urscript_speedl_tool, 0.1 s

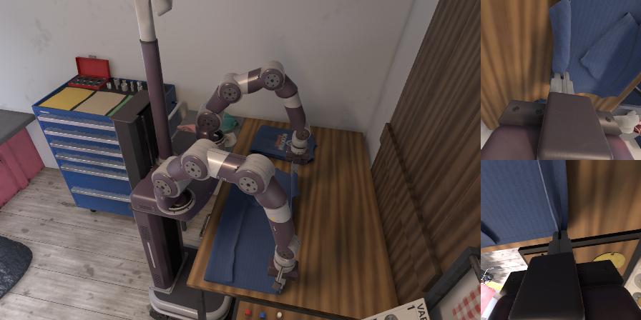R 169 1010 551, 0 100 1, 98 1 -19, 4. L 276 922 1049, -1 100 0, -98 -1 19, 4. Base. Camera 1865, 2 64 77, 100 -3 0

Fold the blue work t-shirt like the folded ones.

speedl(in_tool([0.002, -0.039, -0.004, 0.00, 0.00, 0.00]), a=5) # right
rq_move(252) # right
speedl(in_tool([0.004, 0.137, 0.007, 0.00, 0.00, 0.00]), a=5) # left
rq_move(248) # left
set_base([0.000, 0.000, 0.00])
